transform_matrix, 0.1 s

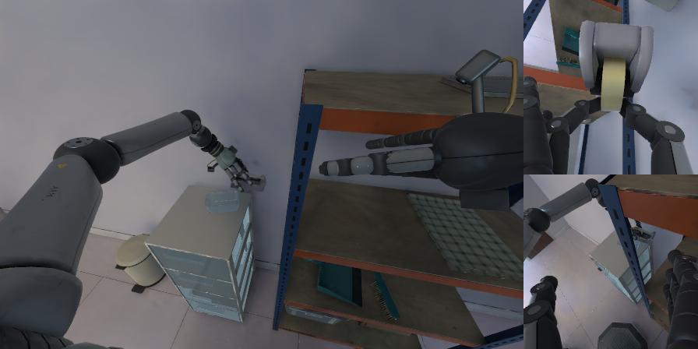R 395 -66 567, 42 76 -50, 75 -60 -27, 126, tips 0 -75 145, 23 74 147, 0 74 147, -23 74 147. L 722 238 246, 21 -61 -76, 94 33 0, 12, tips 0 16 144, 23 -89 140, 0 -14 146, -23 -80 145. Camera 141 21 719, 77 19 -61, 24 -97 0
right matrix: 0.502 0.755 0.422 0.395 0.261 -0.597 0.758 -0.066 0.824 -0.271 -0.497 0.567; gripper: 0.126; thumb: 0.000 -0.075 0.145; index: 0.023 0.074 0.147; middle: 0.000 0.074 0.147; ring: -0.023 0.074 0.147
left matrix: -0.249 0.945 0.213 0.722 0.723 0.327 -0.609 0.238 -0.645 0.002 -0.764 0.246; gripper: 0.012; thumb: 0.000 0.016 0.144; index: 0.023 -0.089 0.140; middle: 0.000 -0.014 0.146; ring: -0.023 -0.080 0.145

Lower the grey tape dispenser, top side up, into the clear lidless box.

right matrix: 0.501 0.755 0.422 0.394 0.261 -0.597 0.759 -0.066 0.825 -0.270 -0.496 0.567
left matrix: -0.268 0.942 0.201 0.717 0.757 0.335 -0.561 0.282 -0.596 0.001 -0.803 0.237; gripper: 0.000; thumb: 0.000 -0.010 0.130; index: 0.023 -0.090 0.140; middle: 0.000 0.028 0.118
